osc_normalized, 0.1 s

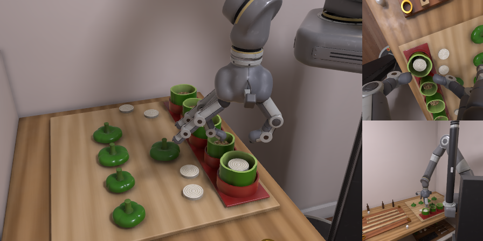R 225 377 145, 2 1 -100, 94 34 3, 46, tips 0 -36 158, 30 124 157, 0 33 160, -30 124 157. Base. Camera 62 1021 569, 36 -79 -50, -91 -41 -1

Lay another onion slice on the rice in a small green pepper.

[0.040, 0.032, 0.028, 0.002, -0.002, 0.111, 0.39, 0.000, 0.000, 0.000, 0.000, 0.000, 0.000, 0.000, 0.000, 0.000, 0.000, 0.000, 0.000, 0.000, 0.000, 0.000]
